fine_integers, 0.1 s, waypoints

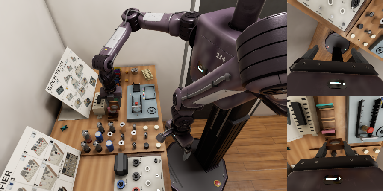R 470 -293 125, 1 0 -100, -93 36 -1, 53. L 305 97 197, 0 0 -100, 8 -100 0, 110. Base. Camera 540 369 864, -24 -64 -73, -92 40 -4
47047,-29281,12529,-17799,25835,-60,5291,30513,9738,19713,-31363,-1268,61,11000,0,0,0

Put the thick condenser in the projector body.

37870,-30504,15538,-17884,25831,4,4174,30455,9698,19662,-31382,-1025,24,11000,-2,-2,0
